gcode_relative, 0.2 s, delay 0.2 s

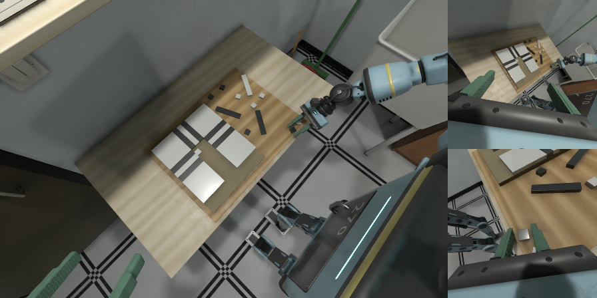R 329 -312 26, 26 70 -67, 94 -34 1, 36. L 389 314 456, 38 -64 -67, -70 -67 25, 110. Base. Camera 294 136 806, 23 -23 -95, -73 -68 -1

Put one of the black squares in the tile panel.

T1 G91 G1 X0.1 Y0.1 Z0.9 A0.0 B0.0 C0.0 S13.7
